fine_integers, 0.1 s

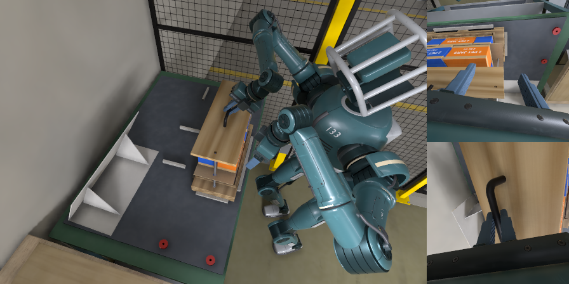R 419 -143 331, 55 -26 -79, -71 35 -61, 11. L 384 101 376, 23 -20 -95, 68 74 0, 78. Base. Camera 591 491 985, -11 -60 -79, -99 16 1
41921,-14340,33107,-14283,22786,-7721,1138,38399,10111,37573,10357,26504,-1571,7778,0,0,0

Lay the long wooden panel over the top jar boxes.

41827,-14333,33062,-14471,22771,-7747,0,38359,10135,37581,10357,26501,-1569,7778,7,-8,1
